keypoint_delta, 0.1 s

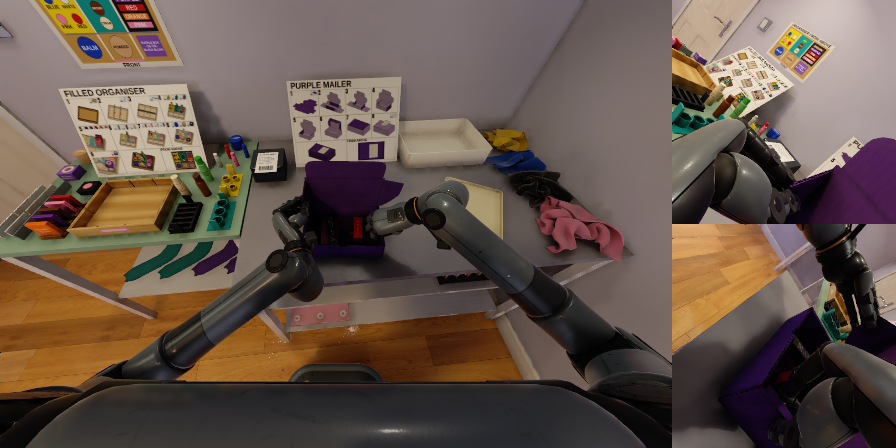R 127 531 369, -2 94 34, -100 0 -6, 3, tips 15 33 123, 24 53 123, 6 53 122, -13 53 119. L -90 435 404, 37 14 92, 92 6 -38, 0, tips 18 -38 123, 24 -51 125, 6 -51 124, -13 -50 120. Base. Head 0 53. Camera 591, 0 79 61, 100 0 0

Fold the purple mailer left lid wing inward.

R499505500494501498503501498t505538482i498481489m500487492r500498500 L532504497469497514467498509t507463480i498526486m500511494r501503498 B500500500
